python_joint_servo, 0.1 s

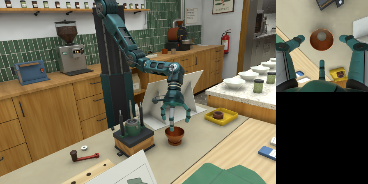R joints -41 30 58 -38 -73 -107, 492 267 912, 0 0 -100, -90 43 0, 108, tips 0 -62 152, 54 31 153, -54 31 153. Torso joints 834. Base. Camera 1247 50 1334, -95 7 -32, 10 99 -8
arm.servo_j([-0.709, 0.516, 1.010, -0.664, -1.276, -1.868])
arm.gripper.move(0.108)
arm.move_thumb(0.000, -0.062, 0.152)
arm.move_index(0.054, 0.031, 0.153)
arm.move_middle(-0.054, 0.031, 0.153)
torso.move(0.834)
base.move(0.000, 0.000, 0.000)

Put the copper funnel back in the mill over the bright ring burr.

arm.servo_j([-0.708, 0.515, 1.010, -0.664, -1.275, -1.867])
arm.gripper.move(0.109)
